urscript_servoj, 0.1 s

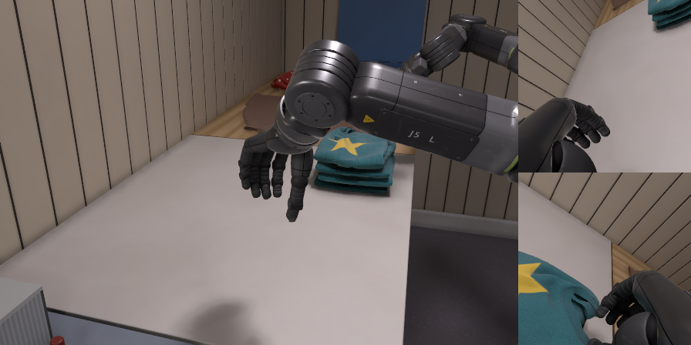R joints 120 72 -108 141 47 -86 94, 437 -288 140, 22 -5 -98, 90 -37 22, 25, tips 15 27 124, 21 67 125, 4 67 125, -12 68 122, -28 70 109. L joints 101 46 -76 54 114 -79 -58, 630 324 183, 8 -3 -100, -43 90 -6, 52, tips 15 -14 124, 21 -80 125, 4 -80 125, -13 -80 122, -28 -83 109. Torso joints 206. Base. Camera 597 944 479, 10 -92 -38, -99 -10 -1
servoj([2.0968, 1.2485, -1.8831, 2.4600, 0.8284, -1.5074, 1.6376]) # right
rq_move(190) # right
set_thumb([0.015, 0.027, 0.124]) # right
set_index([0.021, 0.067, 0.125]) # right
set_middle([0.004, 0.067, 0.125]) # right
set_ring([-0.012, 0.068, 0.122]) # right
set_little([-0.028, 0.070, 0.109]) # right
servoj([1.7612, 0.8055, -1.3259, 0.9362, 1.9944, -1.3840, -1.0045]) # left
rq_move(117) # left
set_thumb([0.015, -0.014, 0.124]) # left
set_index([0.021, -0.080, 0.125]) # left
set_middle([0.004, -0.080, 0.125]) # left
set_ring([-0.013, -0.080, 0.122]) # left
set_little([-0.028, -0.083, 0.109]) # left
set_torso([0.206])
set_base([0.000, 0.000, 0.0000])

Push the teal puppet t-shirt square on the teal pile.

servoj([2.1103, 1.2449, -1.9313, 2.4631, 0.8011, -1.4907, 1.6589]) # right
rq_move(188) # right
set_ring([-0.012, 0.067, 0.122]) # right
servoj([1.7623, 0.8056, -1.3259, 0.9363, 1.9943, -1.3845, -1.0041]) # left
rq_move(116) # left
set_thumb([0.015, -0.013, 0.124]) # left
set_ring([-0.013, -0.081, 0.122]) # left
set_base([0.000, 0.000, 0.0001])
